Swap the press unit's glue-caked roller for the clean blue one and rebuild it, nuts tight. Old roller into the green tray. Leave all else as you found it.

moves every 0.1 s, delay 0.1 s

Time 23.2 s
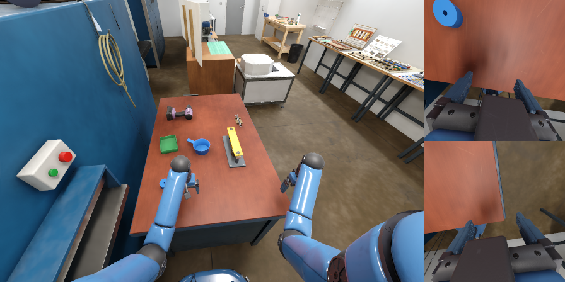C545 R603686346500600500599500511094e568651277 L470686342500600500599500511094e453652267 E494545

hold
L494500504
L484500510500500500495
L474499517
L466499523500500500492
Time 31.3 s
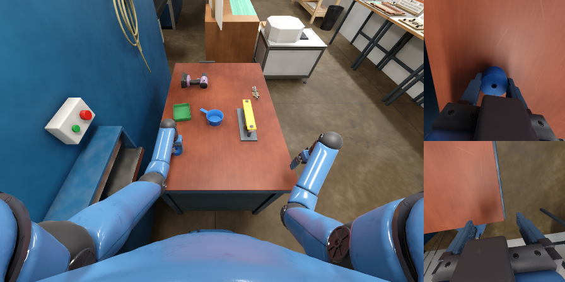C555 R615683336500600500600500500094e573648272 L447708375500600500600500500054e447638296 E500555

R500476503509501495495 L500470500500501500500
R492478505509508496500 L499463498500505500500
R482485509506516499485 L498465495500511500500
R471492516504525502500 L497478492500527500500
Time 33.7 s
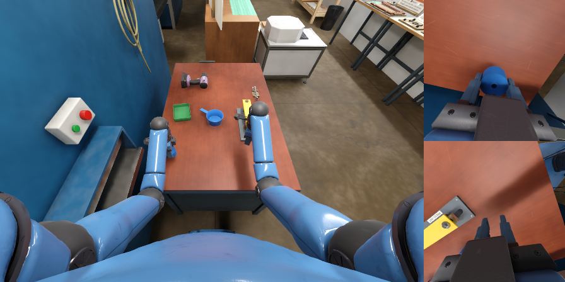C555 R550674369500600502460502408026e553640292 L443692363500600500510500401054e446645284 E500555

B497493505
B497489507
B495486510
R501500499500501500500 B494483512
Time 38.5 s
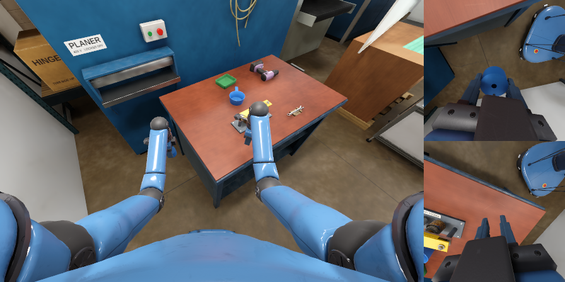C555 R549674369500600502459502409026e553640293 L443691363500600500510500401054e446645284 E500555

B496487509
B496490507
B497493505
hold
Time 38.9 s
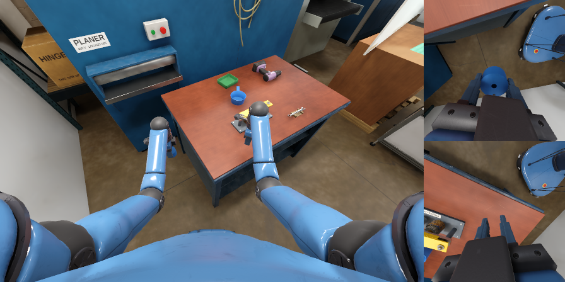C555 R549674369500600502459502409026e553640292 L443692363500600500510500401054e446645284 E500555

hold
hold
hold
hold
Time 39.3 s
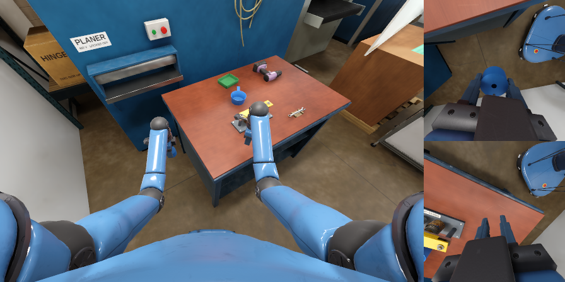C555 R550674369500600502459502409026e553640293 L443692363500600500510500401054e446645284 E500555

hold
hold
B501499501
B502494503
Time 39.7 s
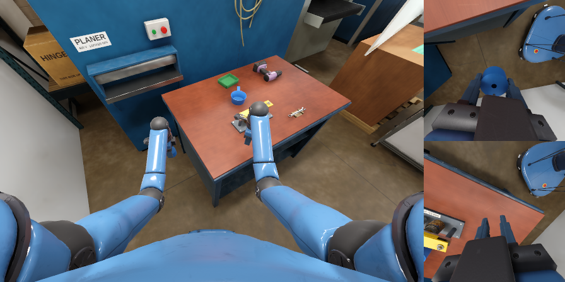C555 R549674369500600502459502409026e553640292 L443692363500600500510500401054e446645284 E500555

B505488505
B508481508
B511474512
B514467515
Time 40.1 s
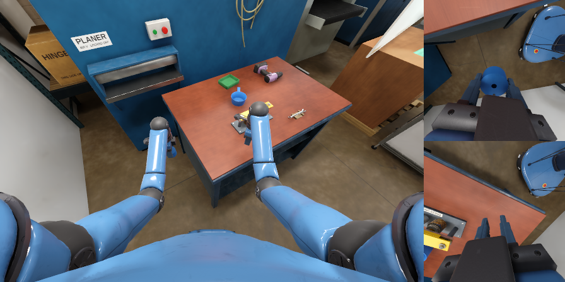C555 R550673370501600502459502409026e555640293 L444692363501600500510500401054e448645285 E500555

B517462517
B519457519
B520452522
B523447524
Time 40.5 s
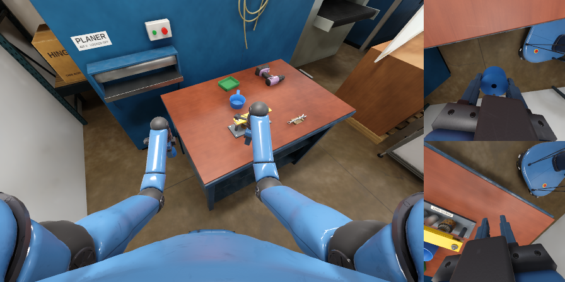C555 R550674369500600502459502409026e553640293 L443691363500600500510500401054e446645284 E500555

B525444525
B526441527
B526439528
B528437528
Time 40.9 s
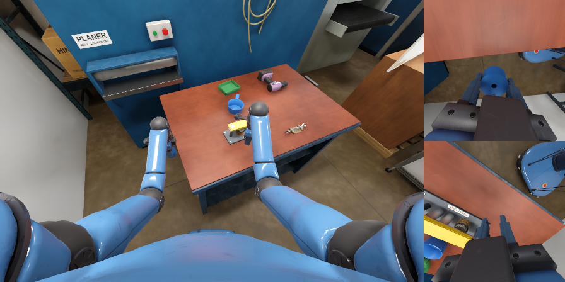C555 R550674369500600502459502409026e553640293 L443691363500600500510500401054e446645284 E500555

B528436529
B528436529
B528437529
B528439528
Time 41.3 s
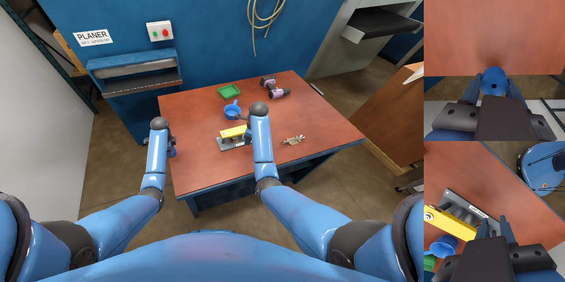C555 R549674369500600502459502409026e553640293 L443692363500600500510500401054e446645284 E500555

B527440527
B525443526
B523446525
B521451522
